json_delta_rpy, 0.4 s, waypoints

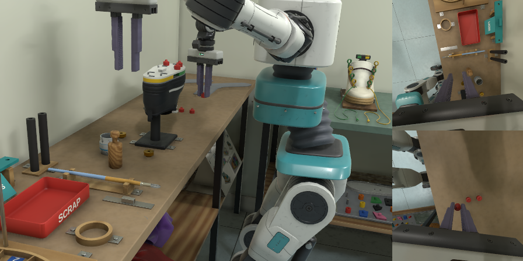R 374 -284 84, -1 0 -100, 95 -30 -1, 19. L 396 363 297, 0 0 -100, 100 0 0, 30. Base. Camera -19 1282 485, 24 -91 -32, -96 -27 4

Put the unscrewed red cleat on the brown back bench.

{"right": {"position": {"x": -0.9, "y": -2.7, "z": -64.4}, "rotation": {"roll": 0.0, "pitch": -0.3, "yaw": -16.4}, "grip": 0.00}, "left": {"position": {"x": -0.1, "y": 0.1, "z": -0.5}}}
